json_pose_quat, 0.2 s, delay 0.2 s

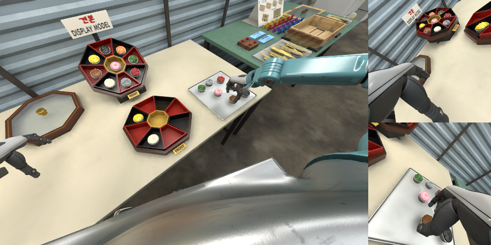R 482 -391 67, -1 1 -100, 100 3 -1, 34, tips 15 13 125, 15 81 125, 6 44 74. L 407 391 102, 0 0 -100, -100 5 0, 96, tips 15 12 123, 21 -105 124, 4 -105 125. Base. Head -19 57. Camera 124 -22 528, 51 -17 -84, -32 -95 0
{"right": {"position": [0.482, -0.391, 0.067], "rotation": [0.005, -0.697, -0.717, 0.001], "gripper": 0.034, "thumb": [0.015, 0.013, 0.125], "index": [0.015, 0.081, 0.125], "middle": [0.006, 0.044, 0.074]}, "left": {"position": [0.407, 0.391, 0.102], "rotation": [0.001, 0.689, -0.725, 0.001], "gripper": 0.096, "thumb": [0.015, 0.012, 0.123], "index": [0.021, -0.105, 0.124], "middle": [0.004, -0.105, 0.125]}, "base": [0.000, 0.000, 0.000], "head": [-0.326, 1.000]}

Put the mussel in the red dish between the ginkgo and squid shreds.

{"right": {"position": [0.490, -0.423, 0.066], "rotation": [0.000, -0.675, -0.738, 0.002], "gripper": 0.035, "thumb": [0.015, 0.012, 0.125]}, "left": {"middle": [0.004, -0.106, 0.125]}, "head": [-0.323, 1.000]}
